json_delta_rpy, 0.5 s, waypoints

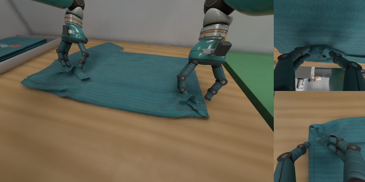R 445 -44 33, -49 -11 -86, -21 98 -1, 50, tips 0 -34 146, 12 33 147, -12 33 147. L 406 437 38, -56 -11 -82, 21 -98 -1, 50, tips 0 35 145, 12 -33 147, -12 -33 147. Base. Head 25 45. Camera 182 34 248, 64 30 -71, 42 -91 0

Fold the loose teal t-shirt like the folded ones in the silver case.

{"right": {"position": {"x": 13.2, "y": 5.9, "z": 54.7}, "rotation": {"roll": 3.9, "pitch": -18.0, "yaw": 0.0}, "grip": 0.55, "thumb": {"thumb_x": 0.0, "thumb_y": -10.0, "thumb_z": 0.0}, "index": {"index_x": 0.0, "index_y": 10.0, "index_z": 0.0}, "middle": {"middle_x": 0.0, "middle_y": 10.0, "middle_z": 0.0}}, "left": {"position": {"x": 18.3, "y": -1.6, "z": 72.5}, "rotation": {"roll": 7.3, "pitch": -31.6, "yaw": -2.4}, "grip": 0.55, "thumb": {"thumb_x": 0.0, "thumb_y": 10.0, "thumb_z": 0.0}, "index": {"index_x": 0.0, "index_y": -10.0, "index_z": 0.0}, "middle": {"middle_x": 0.0, "middle_y": -10.0, "middle_z": 0.0}}, "base": {"forward": 0.1, "left": 0.0, "turn_left": 0.0}}
